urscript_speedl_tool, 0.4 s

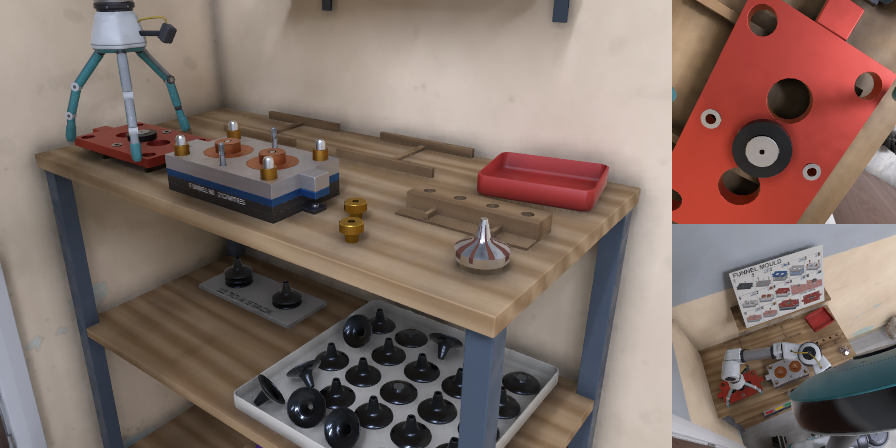R -338 281 1017, -1 100 -2, -64 -2 -77, 175, tips 0 -106 193, 92 53 194, -92 53 193. Base. Camera 311, -1 39 92, 100 2 0

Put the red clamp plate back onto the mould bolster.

speedl(in_tool([0.001, -0.001, 0.003, 0.00, 0.00, 0.00]), a=5)
rq_move(0)
set_thumb([0.000, 0.005, 0.005])
set_index([-0.008, -0.003, 0.005])
set_middle([0.005, -0.003, 0.005])
set_base([0.000, 0.000, 0.000])
